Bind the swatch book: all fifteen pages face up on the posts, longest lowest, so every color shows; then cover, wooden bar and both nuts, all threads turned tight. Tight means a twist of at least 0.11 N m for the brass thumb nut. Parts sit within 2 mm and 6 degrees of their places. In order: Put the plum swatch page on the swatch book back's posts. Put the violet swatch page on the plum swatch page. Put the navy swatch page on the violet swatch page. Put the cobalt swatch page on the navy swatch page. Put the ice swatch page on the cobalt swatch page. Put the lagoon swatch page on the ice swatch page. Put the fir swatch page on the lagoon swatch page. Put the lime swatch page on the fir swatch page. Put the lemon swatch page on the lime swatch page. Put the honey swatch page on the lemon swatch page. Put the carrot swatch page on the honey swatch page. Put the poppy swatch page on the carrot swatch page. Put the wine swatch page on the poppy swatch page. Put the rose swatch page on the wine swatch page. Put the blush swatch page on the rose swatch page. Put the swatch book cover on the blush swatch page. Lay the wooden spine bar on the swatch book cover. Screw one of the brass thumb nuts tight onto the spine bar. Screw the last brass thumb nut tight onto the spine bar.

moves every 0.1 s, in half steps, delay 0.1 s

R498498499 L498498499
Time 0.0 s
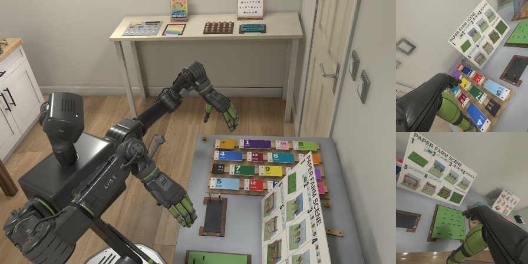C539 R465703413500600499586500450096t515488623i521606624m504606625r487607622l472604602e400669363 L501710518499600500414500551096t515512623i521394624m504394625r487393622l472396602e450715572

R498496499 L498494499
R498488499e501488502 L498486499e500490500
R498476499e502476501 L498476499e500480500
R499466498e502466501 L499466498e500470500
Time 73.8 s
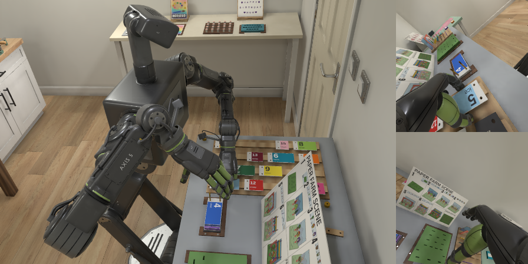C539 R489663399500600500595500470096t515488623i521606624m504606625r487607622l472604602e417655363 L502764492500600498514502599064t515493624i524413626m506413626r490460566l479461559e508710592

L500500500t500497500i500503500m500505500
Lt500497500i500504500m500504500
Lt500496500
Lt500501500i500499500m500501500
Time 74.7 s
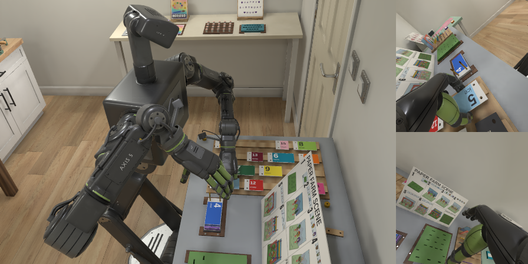C539 R489663399500600500595500470096t515488623i521606624m504606625r487607622l472604602e417655363 L502763492500600498514502599055t515489624i524418625m506419625r490460563l479461557e508710591

L496446493500510500500r500499498l500499498
L493438483500520500500i500501500m500504500
L490436474500532500500
L487446464501544502500
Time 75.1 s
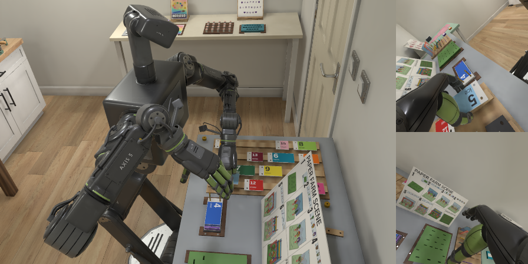C539 R489663399500600500595500470096t515488623i521606624m504606625r487607622l472604602e417655363 L501752489500600498525502597055t515489625i524419625m506420625r490459561l479460555e513708589

L486464460501550502500
L485482459500550500500
L485494459500550500500
L486498460500550500500
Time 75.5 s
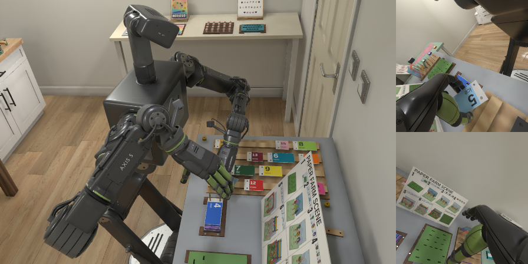C539 R489663399500600500595500470096t515488623i521606624m504606625r487607622l472604602e417654363 L498746480499600498558502581055t515489625i524419625m506420626r490459561l479460555e524707575

L484498461500552500500
L484498461500552500500
L486498460500550500500
L486498460500550500500
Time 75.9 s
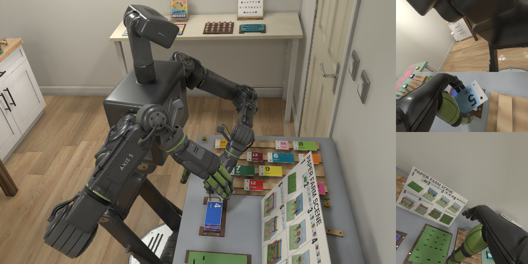C539 R489663399500600500595500470096t515488623i521606624m504606625r487607622l472604602e417654363 L495746471499600499585502553055t515489625i524419625m506420626r490459561l479460555e530707557

L484498461500550500500
L484500461500550500500
L486504460500552500500
L487512464500548500500
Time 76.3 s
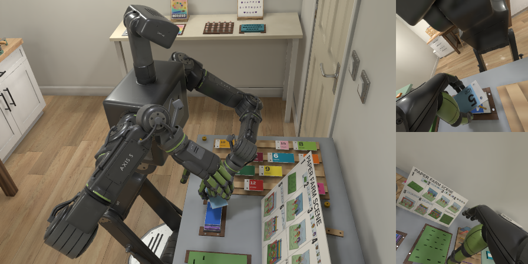C539 R489663399500600500595500470096t515488623i521606624m504606625r487607622l472604602e417654363 L492746462498600500598502517055t515489625i524419625m506420626r490459561l479460555e532705538

L488516468500540500500
L489516478499530498500
L494510487499520498500
L496506495500510500500
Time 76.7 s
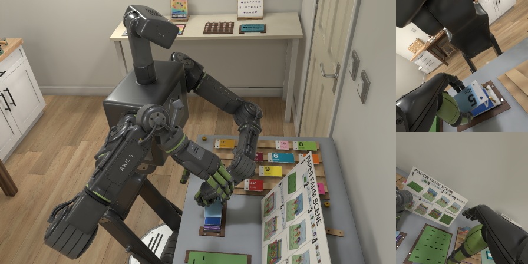C539 R489663399500600500595500470096t515488623i521606624m504606625r487607622l472604602e417654363 L490750455499600500599501490055t515489625i524419625m506420626r490459561l479460555e529704523

hold
hold
hold
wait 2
L501500516498502501500
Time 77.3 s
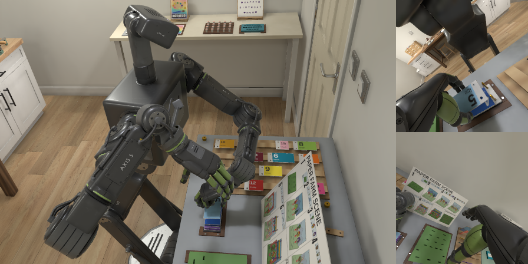C539 R489663399500600500595500470096t515488623i521606624m504606625r487607622l472604602e417654363 L490750455498600500599502487055t515489625i524419625m506420626r490459561l479460555e528704521

L502504529496504501500
L502506529496504501500
L500506521
L499506511500502500500
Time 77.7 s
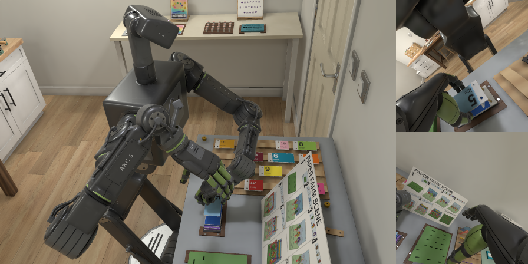C539 R489663399500600500595500470096t515488623i521606624m504606625r487607622l472604602e417654363 L490751459498600498599502485055t515489625i524419625m506420626r490459561l479460555e529705525

L499504504
L501502502
L501502502
hold
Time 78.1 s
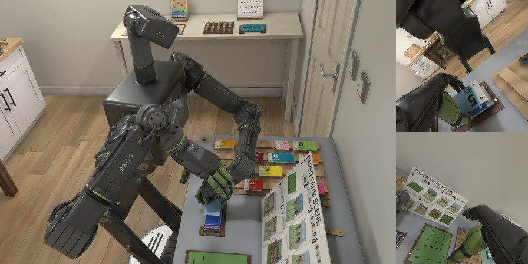C539 R489663399500600500595500470096t515488623i521606624m504606625r487607622l472604602e417654363 L490752460497600498599502484055t515489625i524419625m506420626r490459561l479460555e529705526

L499500502
L498500501
L496500501
L497500503
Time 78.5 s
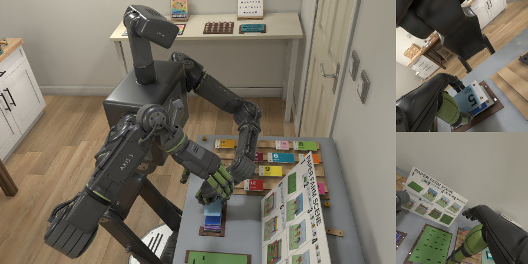C539 R489663399500600500595500470096t515488623i521606624m504606625r487607622l472604602e417654363 L490753460497600498599502484055t515489625i524419625m506420626r490459561l479460555e529706526

L499502504
L501502504
L501502502
hold
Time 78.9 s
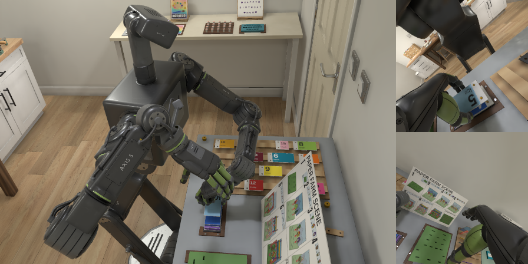C539 R489663399500600500595500470096t515488623i521606624m504606625r487607622l472604602e417654363 L490754460497600498599502484055t515489625i524419625m506420626r490459561l479460555e529706526

hold
hold
L499504502
L499510502
L499518502
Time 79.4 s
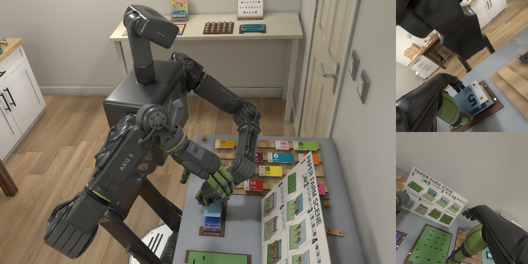C539 R489663399500600500595500470096t515488623i521606624m504606625r487607622l472604602e417654363 L490754460497600498599502484055t515489625i524419625m506420626r490459561l479460555e529706526

L499526502
L499528502
L499526502
L499520502
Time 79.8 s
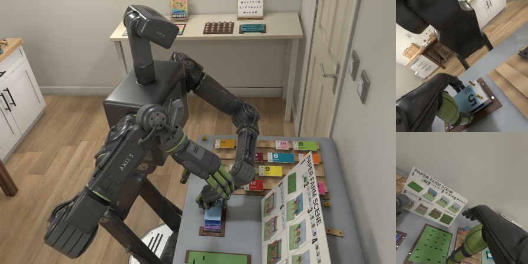C539 R489663399500600500595500470096t515488623i521606624m504606625r487607622l472604602e417654363 L490760460497600499599502484055t515489625i524419625m506420626r490459561l479460555e527708526

L499514502
L499506502
hold
hold
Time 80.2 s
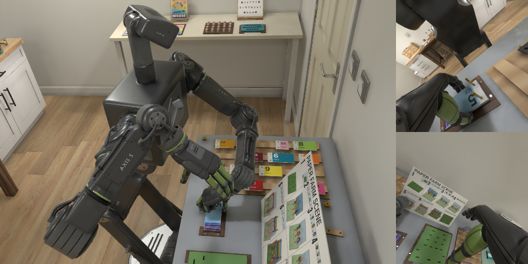C539 R489663399500600500595500470096t515488623i521606624m504606625r487607622l472604602e417654363 L490763460497600498599502484055t515489625i524419625m506420626r490459561l479460555e526709526

L499500502t499497500m500502500
Lt500499500i500500501m500500501
Lt500502500i500498500m500498500
L499498502t500504500i500496500m500496500
L499496502t500504500i500495499m500496499
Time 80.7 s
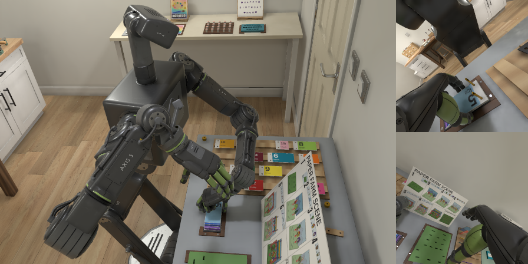C539 R489663399500600500595500470096t515488623i521606624m504606625r487607622l472604602e417654363 L490763460497600498599502484058t515491625i524418626m506418626r490459561l479460555e526709526

L499492502i500496500m500495500r500500501l500500501
L498486501t500501500r500500502l500500502
L498478501m500498500r500500504l500500503
L499462502r500501503l500500502
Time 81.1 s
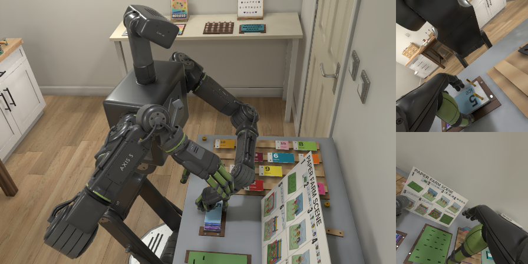C539 R489663399500600500595500470096t515488623i521606624m504606625r487607622l472604602e417654363 L490762460498600498599502484066t515494625i524413625m507413626r490459562l478460556e526709526

L501446504r500500502l500500502
L509438510500494500500r500500502
L521440521500486500500e526474530
L541456540500474500500
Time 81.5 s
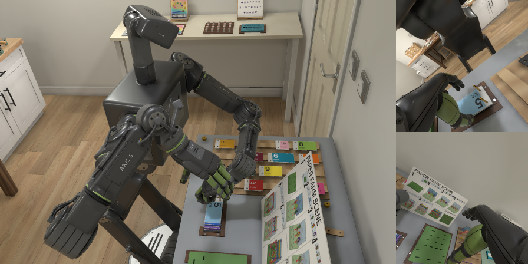C539 R489663399500600500595500470096t515488623i521606624m504606625r487607622l472604602e417654363 L492750461498600498599502487066t515494625i524413625m507413626r490460565l478460558e529706527

L559474557500462500500l501501501
L576488571500452500500
L584496577501448502500
L587498580501446502500
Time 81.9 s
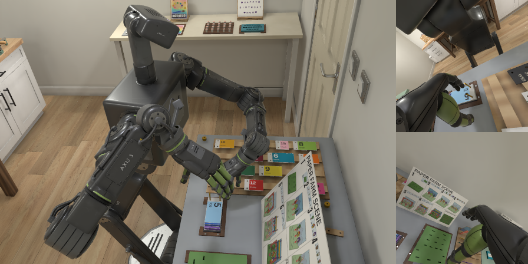C539 R489663399500600500595500470096t515488623i521606624m504606625r487607622l472604602e417654363 L506745474498600498598502517066t515494625i524413625m507413626r490460566l479461559e534702546

L587498580500444500500
L587498580500444500500
L585500581502446499500e475472597
L587500580502446499500e473468590
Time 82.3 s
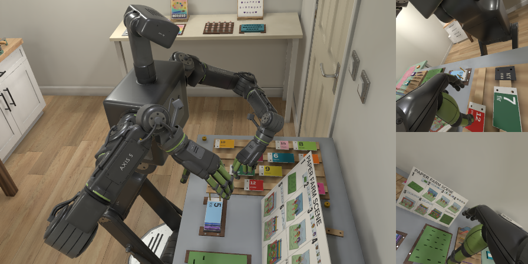C539 R489663399500600500595500470096t515488623i521606624m504606625r487607622l472604602e417655363 L525745491498600497583503556066t515494625i524413625m507413626r490460566l479461559e530699572

L587498580500446500500
L587498578500446500500
L587502578502444499500
L584516575502448499500
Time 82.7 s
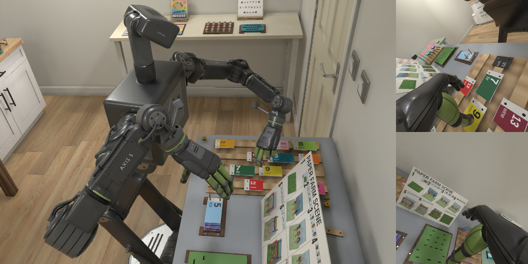C539 R489663399500600500595500470096t515488623i521606624m504606625r487607622l472604602e417655363 L545746508499600498553503585066t515494625i524413625m507413626r490460566l479461559e524693589

L578530570500452500500
L566544559500458500500
L550548545501468498500
L530540529501480498500
